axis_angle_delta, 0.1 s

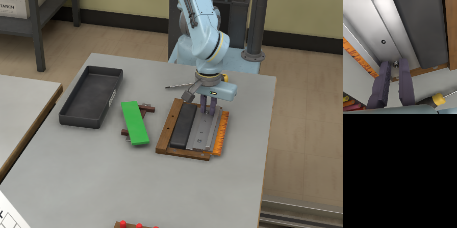R 526 98 33, 0 0 -100, -19 -98 0, 14. Camera 1795 258 903, -80 -16 -57, -21 98 3

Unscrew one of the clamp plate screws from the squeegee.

position: 0.0 -0.1 0.0; rotation: 0.12 0.15 -0.98 0.4
